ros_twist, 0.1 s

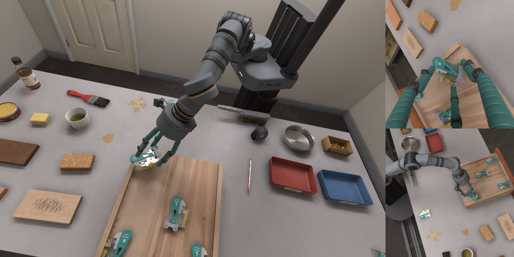R 638 464 158, 47 7 -88, -30 -93 -23, 74. Base. Camera 646 789 740, -24 -56 -79, -96 23 13

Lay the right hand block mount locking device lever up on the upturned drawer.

twist: {linear: {x: -0.033, y: 0.217, z: -0.029}, angular: {x: 0.00, y: 0.04, z: 0.68}}
gripper: {position: 0.056}
cmd_vel: {linear: {x: 0.000, y: 0.000}, angular: {z: 0.00}}
